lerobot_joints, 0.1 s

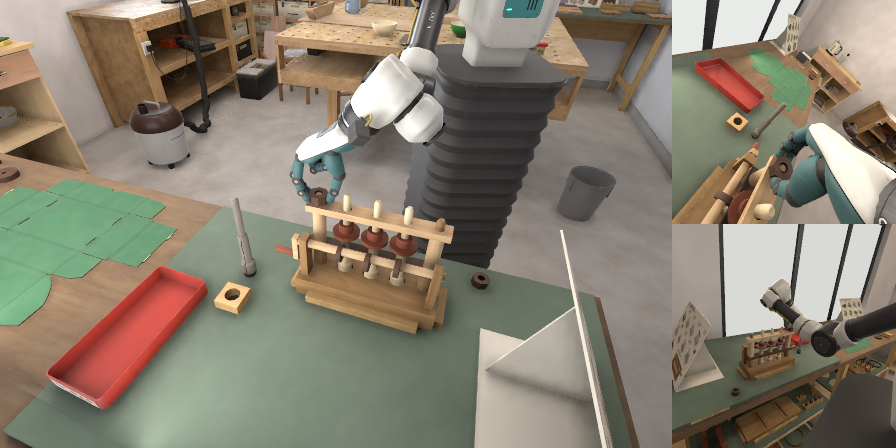R joints 41 16 67 -27 -110 86, 509 -463 232, 1 0 -100, -27 -96 0, 26, tips 15 27 124, 24 67 125, 7 69 125, -10 43 56, -22 41 51. Torso joints 447. Base. Camera 1037 -430 607, -76 0 -65, -1 100 1
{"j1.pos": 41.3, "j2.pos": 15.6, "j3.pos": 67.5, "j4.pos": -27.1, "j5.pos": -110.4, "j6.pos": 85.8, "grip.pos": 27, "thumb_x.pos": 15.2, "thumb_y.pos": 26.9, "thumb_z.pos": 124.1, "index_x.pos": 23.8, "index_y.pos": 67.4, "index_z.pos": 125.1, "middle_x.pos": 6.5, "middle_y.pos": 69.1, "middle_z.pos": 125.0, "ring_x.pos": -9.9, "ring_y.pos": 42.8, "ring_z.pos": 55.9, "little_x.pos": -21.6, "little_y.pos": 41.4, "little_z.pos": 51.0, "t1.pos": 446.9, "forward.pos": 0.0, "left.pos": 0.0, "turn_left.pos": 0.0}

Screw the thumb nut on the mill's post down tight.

{"j1.pos": 44.7, "j2.pos": 15.1, "j3.pos": 61.7, "j4.pos": -27.8, "j5.pos": -113.4, "j6.pos": 93.6, "grip.pos": 13, "thumb_x.pos": 15.2, "thumb_y.pos": 26.9, "thumb_z.pos": 123.1, "index_x.pos": 23.8, "index_y.pos": 68.4, "index_z.pos": 125.0, "middle_x.pos": 6.5, "middle_y.pos": 70.2, "middle_z.pos": 125.0, "ring_x.pos": -10.1, "ring_y.pos": 42.6, "ring_z.pos": 56.3, "little_x.pos": -21.1, "little_y.pos": 41.0, "little_z.pos": 51.6, "t1.pos": 446.9, "forward.pos": 0.0, "left.pos": 0.0, "turn_left.pos": 0.0}
